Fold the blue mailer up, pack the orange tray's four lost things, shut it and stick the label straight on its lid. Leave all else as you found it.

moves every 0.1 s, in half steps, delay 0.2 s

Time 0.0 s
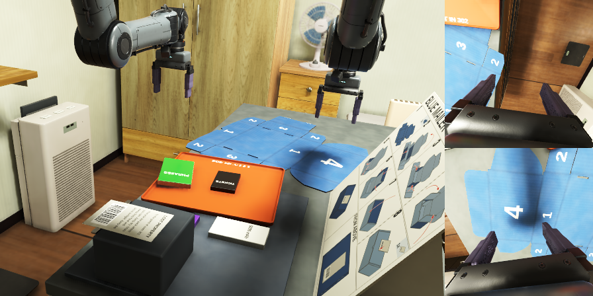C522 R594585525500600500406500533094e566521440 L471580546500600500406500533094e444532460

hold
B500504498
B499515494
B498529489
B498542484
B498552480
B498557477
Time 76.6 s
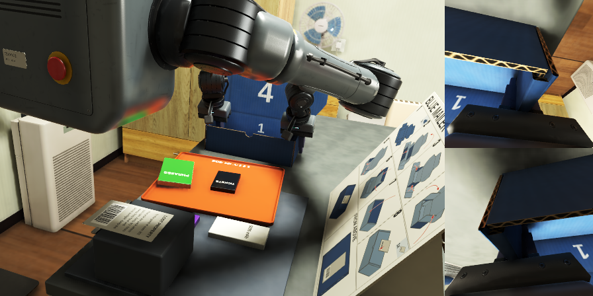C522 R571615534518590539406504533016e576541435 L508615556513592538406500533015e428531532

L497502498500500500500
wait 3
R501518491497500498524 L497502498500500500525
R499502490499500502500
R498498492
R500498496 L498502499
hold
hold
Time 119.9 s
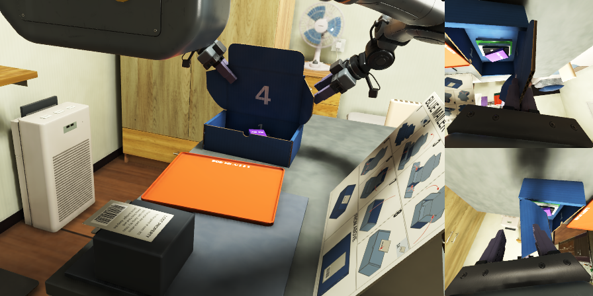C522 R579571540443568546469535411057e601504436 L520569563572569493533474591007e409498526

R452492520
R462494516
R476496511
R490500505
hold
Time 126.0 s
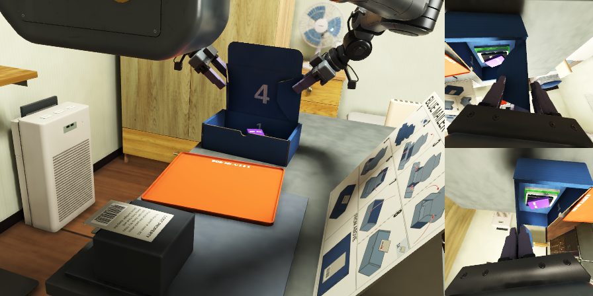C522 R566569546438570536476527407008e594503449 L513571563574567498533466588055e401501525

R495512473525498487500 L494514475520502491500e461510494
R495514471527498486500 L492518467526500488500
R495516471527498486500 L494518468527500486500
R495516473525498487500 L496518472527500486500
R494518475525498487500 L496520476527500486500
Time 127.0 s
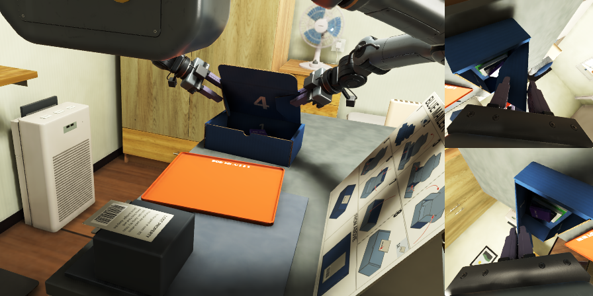C522 R563576533452557567486570430008e605512416 L511580553584551518529430565038e387510520

L501502498
L503500499501498498500
hold
hold
L482488503497500501517
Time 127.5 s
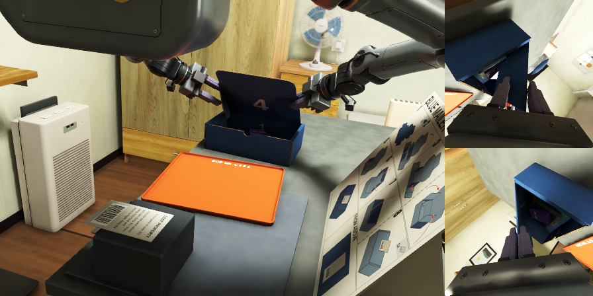C522 R562577532453554570488574434008e606513413 L510581552585547521526425561038e386513519

L462474507
L440456512496498502500e448458493
L436442512497496505500
L465424511499492509500
L505414503503488514500
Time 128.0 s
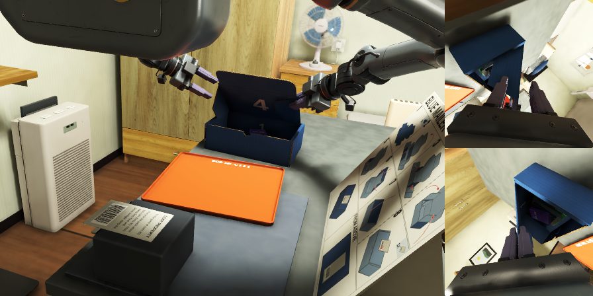C522 R562578532453554570488575434008e605513413 L501574554585549521526427563053e379508518

L536416495504484517500
L555430485499482521500e562448532
L572456472495484523500e594452538
L583480462492486524500e620462535
L585496454490488524500e631470528
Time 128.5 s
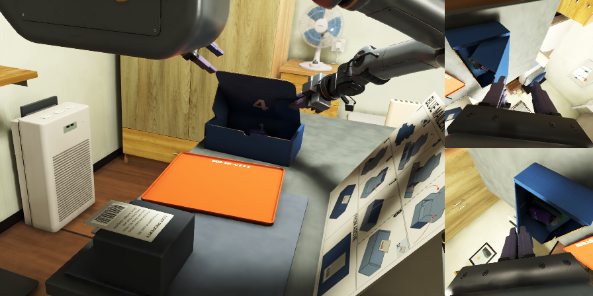C522 R562578532453554570488575434008e605513413 L507553552573561532528431567055e380494521

R499502497499500497500 L586498453488488523500e641466516
L588498454488488523500
R500502500 L586498453488488523500
L585500452488488523500
L577502452489488521500
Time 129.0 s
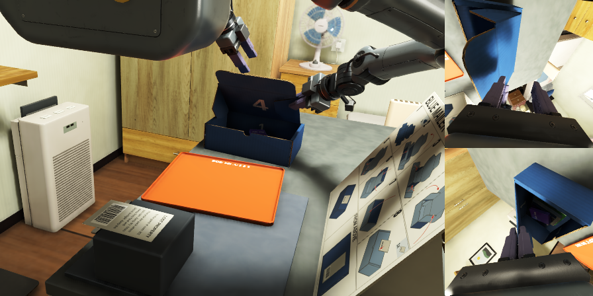C522 R562578532453554570488575435008e605513413 L531552540554578532534445577055e416485527

L545522448493492515500
L508544446497496508500
L491564461e510530495
L495574478e504532498
L505578508
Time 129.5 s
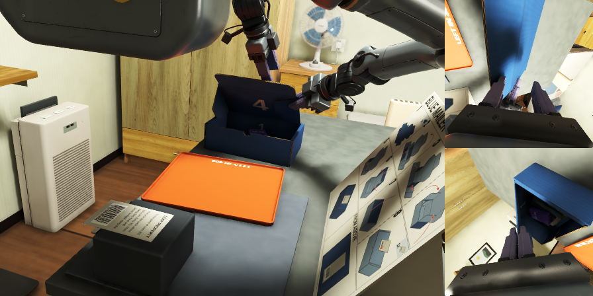C522 R562578532453554570489575435008e605513413 L543558527540587530535456583055e444485520

L513570532
L517550541
L514532537501500498500
L509518522
hold
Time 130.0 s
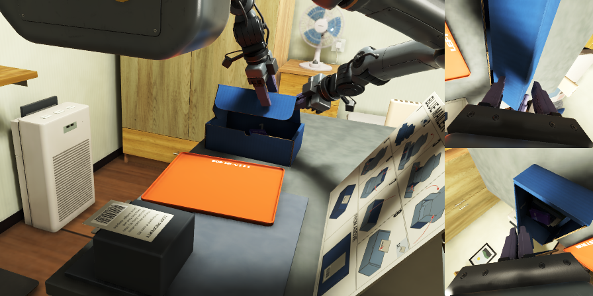C522 R563578532454554570489575435008e605513413 L545574531539587529535457583055e446493518

hold
hold
R494504494504498498500 L499510502501498498500
R495508490509498496500 L499520497501496498500
R492514486514498492500 L498526492
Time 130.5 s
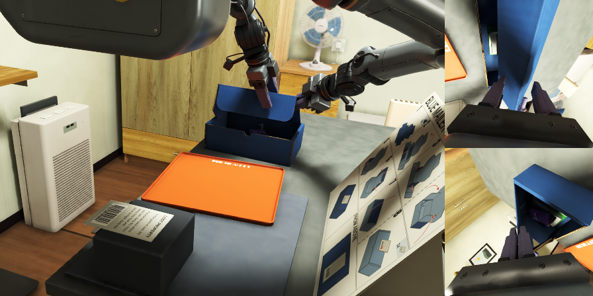C522 R563578532454554571489575435008e605513413 L546576532539587529535457583056e447494518

R492518486517498492500 L496528491
R492520486517498492500 L495528492
R492522486518496490500 L496530495
R494522487518496490500 L496530495
R493522489517498492500 L498528496
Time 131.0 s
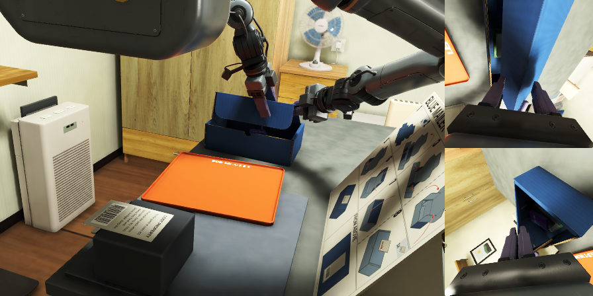C522 R561582529457545579494585448008e605516408 L545582529539587530533457584056e447498517

R495524490517498492500 L497528498
R495524490517498492500 L498528499
R495522492514498492500 L497524501
R497516493511498493500 L496520500e501504498
R498510496 L493506493
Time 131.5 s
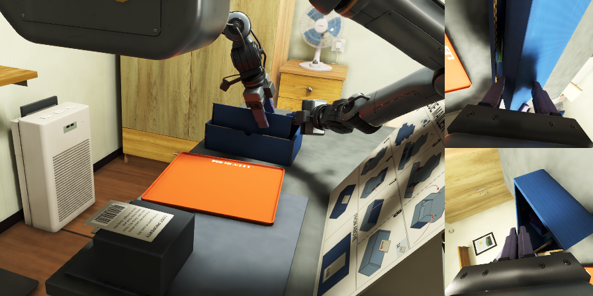C522 R560588527460532586501594466008e603522405 L544590527539587530533456584056e447503516

L491494485
L488488474
L488488471
L493494481
hold
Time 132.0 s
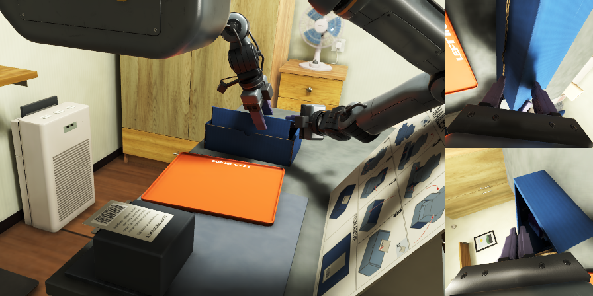C522 R560589526460529587502595470008e602524405 L542589523540587530533456583055e446503517

L500500500
hold
R499504497498500499521 L500500500500500500505
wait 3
R500500500
hold
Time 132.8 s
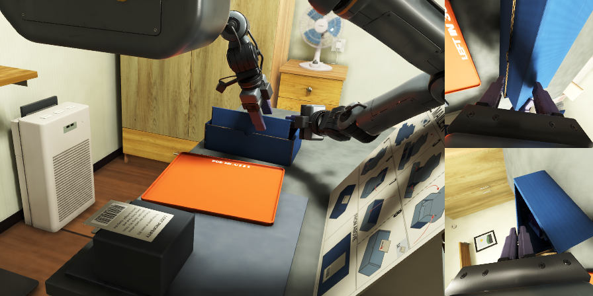C522 R560589526460529587502595469014e601524405 L541589521539587530533456584060e445502517

R501498503498500499500
R512500503493500503500
R524502503486500508500
R538502500475500510500
R548502499468500513500 L498502499
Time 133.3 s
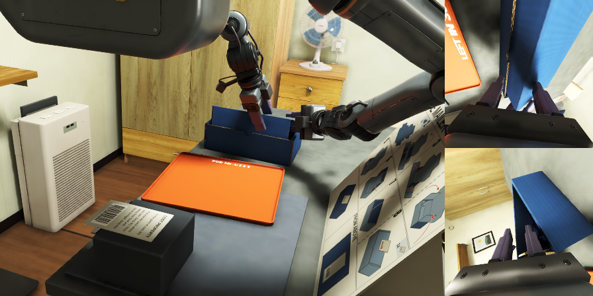C522 R561590526460531586502594467029e602523405 L541589521540587530533456583060e445502517

R551492501465502514500 L495508497
R546480503465506514500 L492518495
R539456506466514512500 L492524495
R535436508469518511500e517452503 L494524494
R532426509470520510500 L496526495
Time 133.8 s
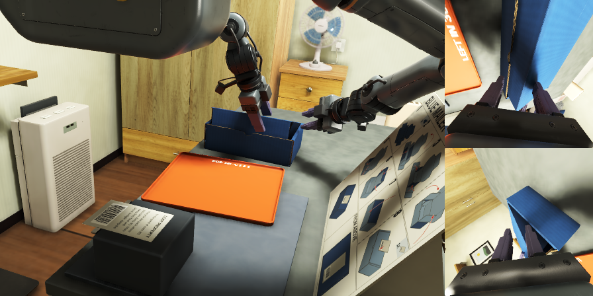C522 R573588527457549575491581442029e605516407 L541590521540587530533456583060e445503517

R531428507471520508500 L497532493
R525442506477516507500 L496532495
R518460504482510505500 L498530496e506508494
R508480503491506504500 L498522499e505504496
L500516500500502500500
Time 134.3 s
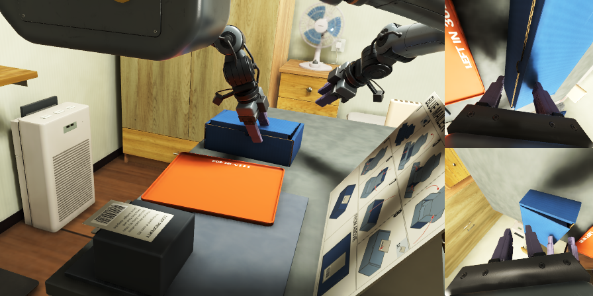C522 R582570529465565567472561426029e608505409 L540598519540587530533456583060e445508516

R498502499 L498510499
hold
hold
hold
L499476497497498501469
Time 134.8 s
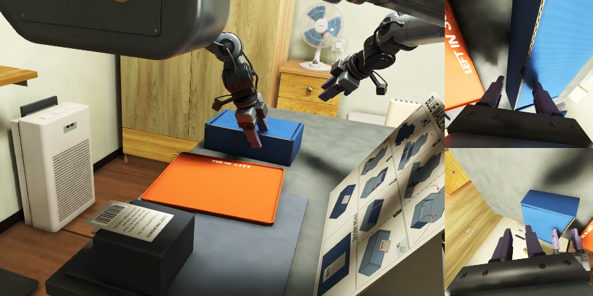C522 R583567529465567565469558424029e608504410 L540601519540586530534455583061e445509515

L493452493495496497500
L465454476484490488500
L436474455472484480500
L420490443467482477500e386520528
L420496440465480476500e381524517
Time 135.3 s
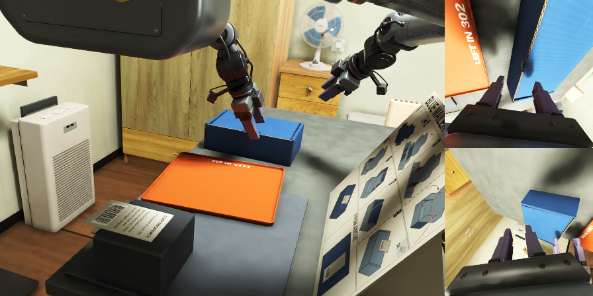C522 R583567529465567565470558424029e608504410 L535594515544586525526461588059e439507519

L421498441465480476500e374532506
L420498440465480476500e369534494
L418498442467480474500e368532481
L420498443467482474500e368530469
L420498443465482476500e370526459
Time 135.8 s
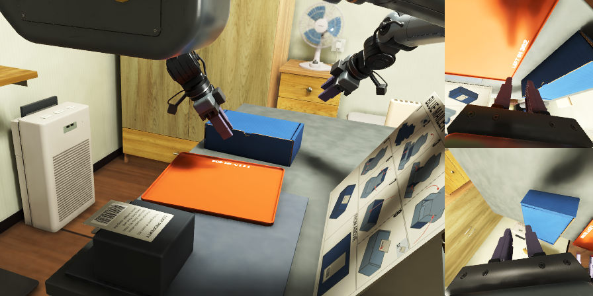C522 R583567529465567565470558424029e608504410 L512592499560580509502488599030e406514522

L420498443465480476500e375522447
L420496443467480474500e378514438
L420496443467480474500
L423496442465482476500
L427496435463484477500
